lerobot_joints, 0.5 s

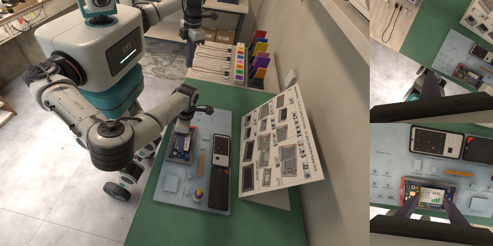R joints 96 25 -106 108 -89 76 -109, 400 -71 848, 0 0 -100, 19 -98 0, 77. L joints 110 53 -81 128 -65 102 -56, 316 197 1042, 0 0 -100, 72 -69 0, 0. Torso joints 333. Base. Camera 530 -504 1505, -18 62 -77, 93 35 6
{"right_j1.pos": 95.5, "right_j2.pos": 25.0, "right_j3.pos": -105.7, "right_j4.pos": 107.6, "right_j5.pos": -89.4, "right_j6.pos": 76.0, "right_j7.pos": -108.9, "right_grip.pos": 60, "left_j1.pos": 110.3, "left_j2.pos": 53.3, "left_j3.pos": -80.9, "left_j4.pos": 127.6, "left_j5.pos": -64.5, "left_j6.pos": 102.3, "left_j7.pos": -55.9, "left_grip.pos": 0, "t1.pos": 332.7, "forward.pos": 0.0, "left.pos": 0.0, "turn_left.pos": 0.0}

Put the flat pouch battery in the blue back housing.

{"right_j1.pos": 95.0, "right_j2.pos": 25.0, "right_j3.pos": -106.0, "right_j4.pos": 107.5, "right_j5.pos": -90.0, "right_j6.pos": 75.6, "right_j7.pos": -108.9, "right_grip.pos": 56, "left_j1.pos": 110.3, "left_j2.pos": 53.3, "left_j3.pos": -80.9, "left_j4.pos": 127.6, "left_j5.pos": -64.5, "left_j6.pos": 102.3, "left_j7.pos": -55.9, "left_grip.pos": 0, "t1.pos": 332.8, "forward.pos": 0.0, "left.pos": 0.0, "turn_left.pos": 0.0}
